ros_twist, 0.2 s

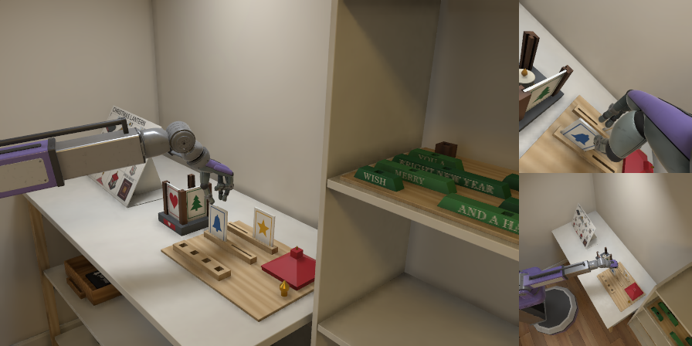R 807 -13 947, 3 -8 -100, 96 28 1, 22, tips 15 29 122, 23 66 123, 6 66 123, -9 32 78, -18 32 70. Base. Camera 371 -1199 1494, 41 84 -35, 90 -43 1

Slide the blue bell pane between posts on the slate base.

twist: {linear: {x: -0.003, y: 0.001, z: -0.100}, angular: {x: -0.02, y: 0.06, z: 0.00}}
gripper: {position: 0.022}
thumb: {thumb_x: 0.000, thumb_y: 0.000, thumb_z: 0.000}
index: {index_x: 0.000, index_y: 0.000, index_z: 0.000}
middle: {middle_x: 0.000, middle_y: 0.000, middle_z: 0.000}
ring: {ring_x: 0.000, ring_y: 0.000, ring_z: 0.000}
little: {little_x: 0.000, little_y: 0.000, little_z: 0.000}
cmd_vel: {linear: {x: 0.000, y: 0.000}, angular: {z: 0.00}}
